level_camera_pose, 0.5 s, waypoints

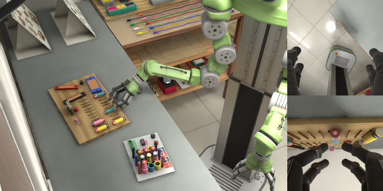R -162 1346 1342, -72 54 -42, 50 0 -86, 25, tips 19 -20 147, 18 21 146, -18 21 147, -18 -21 147. L 419 1255 820, 0 100 0, -93 0 36, 126, tips 18 74 147, 18 -74 147, -18 -74 147, -18 74 147. Base. Camera 1415, -1 70 72, 100 1 0
R459837586428554458550500414025t500500500i500500500m500500500r500500500 L605814455500600500407500536126t500500500i500500500m500500500r500500500 B500500500

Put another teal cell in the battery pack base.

R460843585428555458550500414023t500502500m500497500r500502500
